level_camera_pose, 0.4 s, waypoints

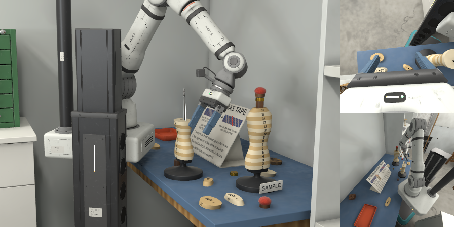R 92 291 1484, -50 85 -18, -35 0 94, 102. Base. Camera 495, 0 17 99, 100 -1 0
R523573621450585482465500594102 B500500500

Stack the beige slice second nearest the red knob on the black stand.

R523591597450585481464500593102
